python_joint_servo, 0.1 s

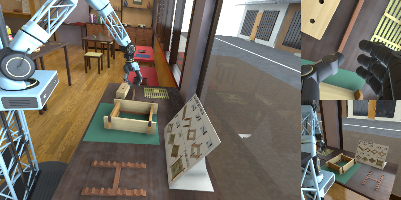R joints -32 38 0 105 -2 25 22, 676 367 143, 20 10 -97, 96 19 22, 25, tips 0 -25 176, 30 23 178, 0 23 178, -30 23 178. Torso joints 544. Camera 479 -937 663, 23 86 -45, 97 -21 9
arm.servo_j([-0.551, 0.660, -0.008, 1.827, -0.042, 0.430, 0.376])
arm.gripper.move(0.025)
arm.move_thumb(0.000, -0.025, 0.176)
arm.move_index(0.030, 0.023, 0.178)
arm.move_middle(0.000, 0.023, 0.178)
arm.move_ring(-0.030, 0.023, 0.178)
torso.move(0.544)

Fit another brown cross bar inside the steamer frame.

arm.servo_j([-0.621, 0.763, -0.050, 1.600, 0.037, 0.696, 0.556])
